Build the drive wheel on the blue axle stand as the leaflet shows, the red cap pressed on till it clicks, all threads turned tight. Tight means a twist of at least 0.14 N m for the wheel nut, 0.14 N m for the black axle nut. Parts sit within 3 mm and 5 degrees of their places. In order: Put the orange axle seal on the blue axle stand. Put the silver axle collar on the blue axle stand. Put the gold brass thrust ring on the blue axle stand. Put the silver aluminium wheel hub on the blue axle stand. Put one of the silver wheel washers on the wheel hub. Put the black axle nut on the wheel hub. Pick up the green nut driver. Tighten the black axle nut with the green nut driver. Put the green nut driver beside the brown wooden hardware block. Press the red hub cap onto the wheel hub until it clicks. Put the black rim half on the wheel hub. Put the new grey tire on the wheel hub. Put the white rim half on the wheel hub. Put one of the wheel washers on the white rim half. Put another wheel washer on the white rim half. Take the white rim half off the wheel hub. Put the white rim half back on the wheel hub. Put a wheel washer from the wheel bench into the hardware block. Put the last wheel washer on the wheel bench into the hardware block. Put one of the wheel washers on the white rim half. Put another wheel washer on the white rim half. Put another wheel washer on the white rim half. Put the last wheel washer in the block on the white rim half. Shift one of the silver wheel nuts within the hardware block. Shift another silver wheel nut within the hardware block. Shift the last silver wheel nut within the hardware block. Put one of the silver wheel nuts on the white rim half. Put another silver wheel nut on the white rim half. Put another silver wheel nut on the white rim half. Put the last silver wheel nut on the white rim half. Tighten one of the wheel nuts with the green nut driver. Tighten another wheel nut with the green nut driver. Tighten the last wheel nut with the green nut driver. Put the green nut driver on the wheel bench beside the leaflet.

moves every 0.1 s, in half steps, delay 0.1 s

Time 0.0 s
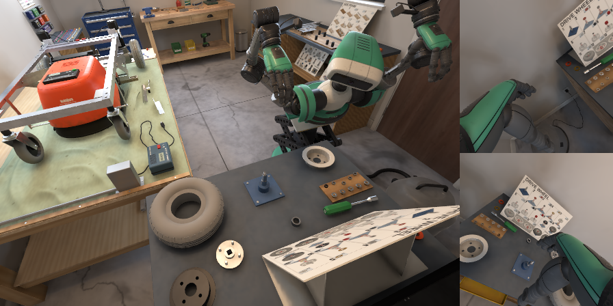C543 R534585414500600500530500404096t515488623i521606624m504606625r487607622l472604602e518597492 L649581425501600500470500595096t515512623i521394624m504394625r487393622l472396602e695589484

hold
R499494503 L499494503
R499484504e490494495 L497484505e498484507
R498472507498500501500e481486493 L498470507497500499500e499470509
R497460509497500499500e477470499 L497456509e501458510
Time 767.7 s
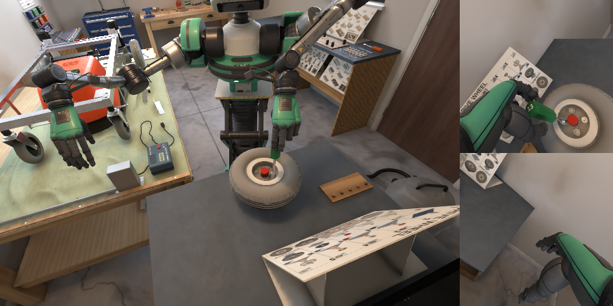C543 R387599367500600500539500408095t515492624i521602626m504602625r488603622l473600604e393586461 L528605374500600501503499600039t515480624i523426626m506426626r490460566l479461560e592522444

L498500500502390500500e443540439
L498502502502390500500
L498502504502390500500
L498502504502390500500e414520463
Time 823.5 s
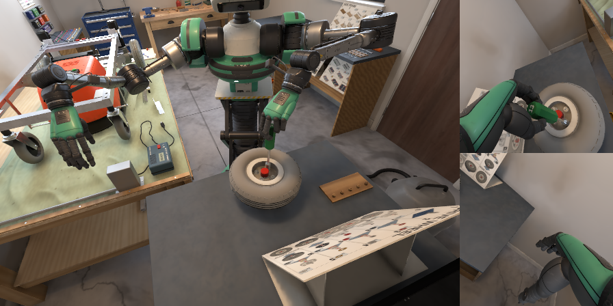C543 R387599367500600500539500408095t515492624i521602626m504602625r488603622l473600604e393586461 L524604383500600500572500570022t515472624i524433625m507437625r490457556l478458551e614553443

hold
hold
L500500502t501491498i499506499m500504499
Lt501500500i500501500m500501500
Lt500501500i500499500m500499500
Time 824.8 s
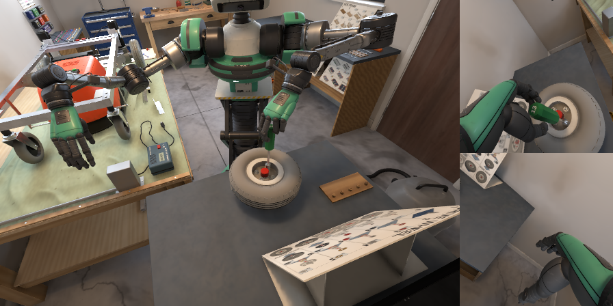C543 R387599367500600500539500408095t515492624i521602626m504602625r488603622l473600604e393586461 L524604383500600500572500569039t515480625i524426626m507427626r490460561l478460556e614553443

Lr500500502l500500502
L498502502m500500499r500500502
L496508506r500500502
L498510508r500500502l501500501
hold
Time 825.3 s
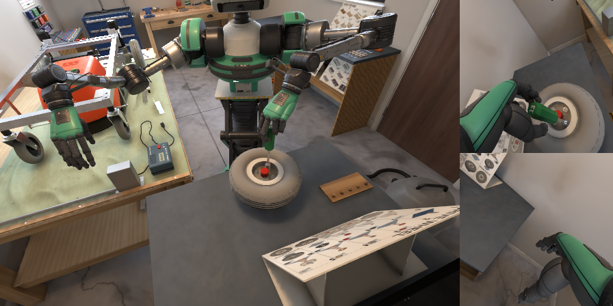C543 R387599367500600500539500408095t515492624i521602626m504602625r488603622l473600604e393586461 L524605383500600500572500569039t515481625i524426626m507427625r490460564l478460558e614554443

L500500502
Ll500501501
hold
L500500500500480500500
L500500500502444500500
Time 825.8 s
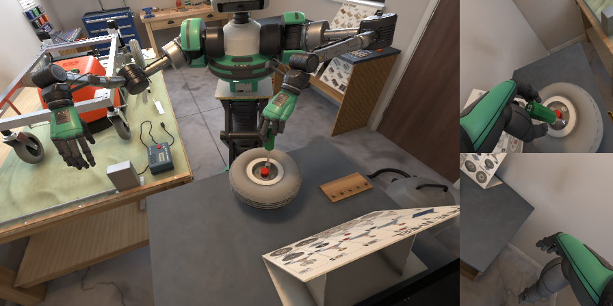C543 R387599367500600500539500408095t515492624i521602626m504602625r488603622l473600604e393586461 L524606384500600500572500569040t515481625i524426626m507426625r490460566l478461560e614554443

L498500502502416500500
L498498502500402500500
L498500500500396500500e443464459
L498498498500392500500
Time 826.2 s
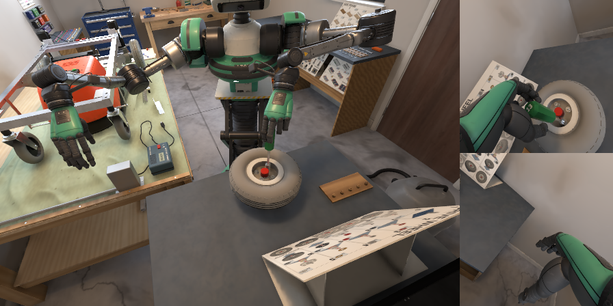C543 R387599367500600500539500408095t515492624i521602626m504602625r488603622l473600604e393586461 L524606384500600501529499596040t515481625i524426626m507426625r490460566l478461560e610550440

L498500498500390500500e413468447
L498500500500390500500
L500500500500392498500e407484455
L500500502502392498500e406484463
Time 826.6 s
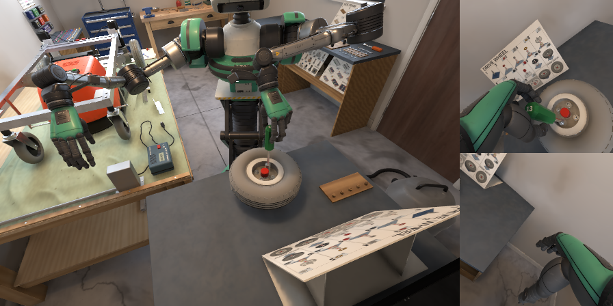C543 R387599367500600500539500408095t515492624i521602626m504602625r488603622l473600604e393586461 L524606384498600500454499589040t515481625i524426626m507426625r490460566l478461560e594544431

L500500502504392498500e402466477
L498500502502392500500e396446493
L498498502500404500500e412454501
L500498502500444500500
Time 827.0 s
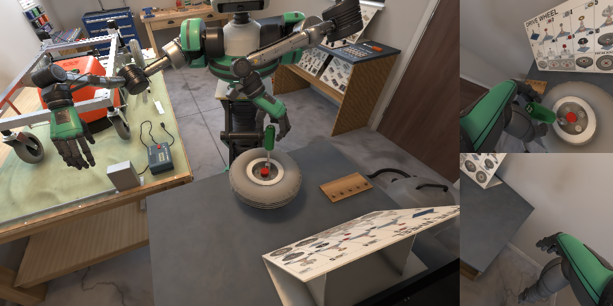C543 R387599366500600500539500408095t515492624i521602626m504602625r488603622l473600604e393586461 L524606384499600500405499531040t515481625i524426626m507426625r490460566l478461560e574537427

L502498500502480500500
hold
hold
hold
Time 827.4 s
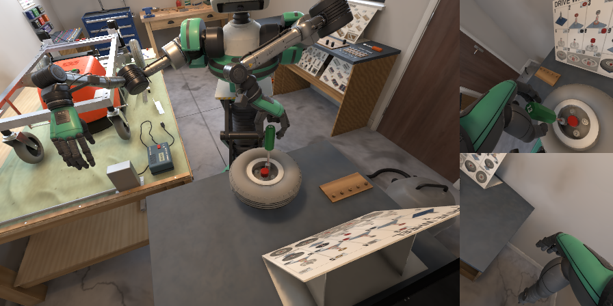C543 R387599367500600500539500408095t515492624i521602626m504602625r488603622l473600604e393586461 L524606384500600500400500506040t515481625i524426626m507426625r490460566l478461560e568535427

Lt500498500i500502500m500501500
Lt500494500i500506500m500504500
hold
Lt500495500i500506500m500504500
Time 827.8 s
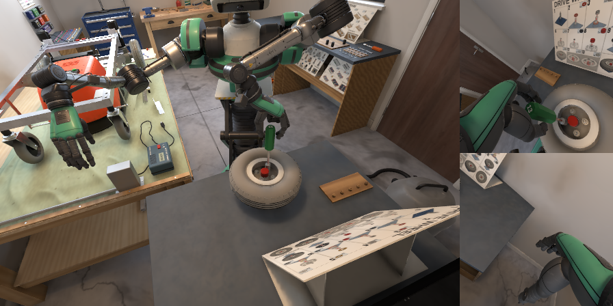C543 R387599367500600500539500408095t515492624i521602626m504602625r488603622l473600604e393586461 L524606384500600500400500506035t515479625i524428626m507428625r490460566l478461560e568535427

Lt500495500i500506500m500504500
Lt500495500i500503500m500504501
Lt500500499i499500499m500504500
Lm500505500
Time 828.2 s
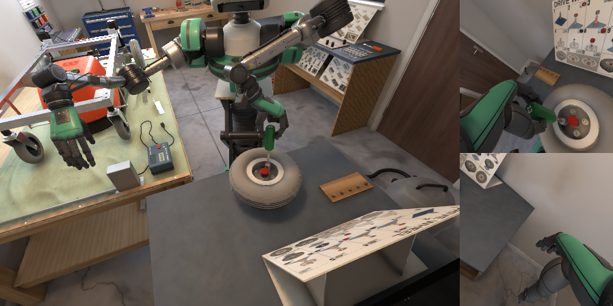C543 R387599367500600500539500408095t515492624i521602626m504602625r488603622l473600604e393586461 L524606384500600500400500506026t515474625i524433626m507433625r490460566l478461560e568535427

Lt501493499i499506499m500502499
Lt501486497i499508499m499503498r500500497l501499498
Lt501485497
L500500502500504500500t501487497r500500497l501499497
